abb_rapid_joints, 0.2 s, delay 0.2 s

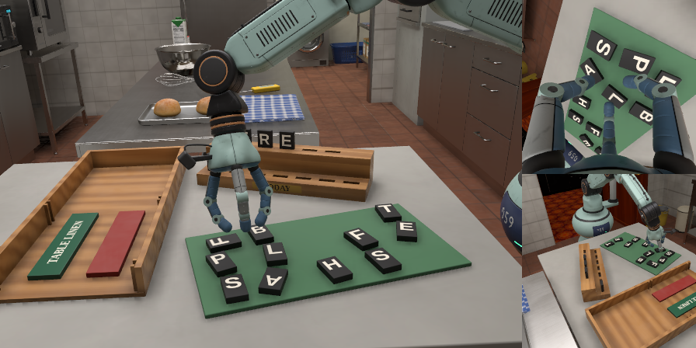R joints 1 53 63 24 67 71, 614 88 92, -11 38 -92, 10 -91 -39, 48, tips 0 -32 147, 27 16 146, -28 16 147. Torso joints 311. Base. Camera 596 841 481, -2 -93 -37, -100 4 -4
MoveAbsJ [0.7,53.4,63.2,24.5,67.3,71.0], vmax, fine, tool0;
g_MoveTo 47.9;
Set_thumb [0.0,-31.9,146.6];
Set_index [27.2,16.1,146.3];
Set_middle [-27.9,16.3,146.5];
Set_torso [310.7];
Set_base [0.0,0.0,0.0];

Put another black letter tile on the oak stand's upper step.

MoveAbsJ [-3.3,60.6,55.2,30.7,67.3,67.7], vmax, fine, tool0;
g_MoveTo 48.1;
Set_thumb [0.0,-31.5,146.5];
Set_index [27.2,15.7,146.8];
Set_middle [-28.0,16.0,146.6];
Set_base [0.0,-0.2,0.0];
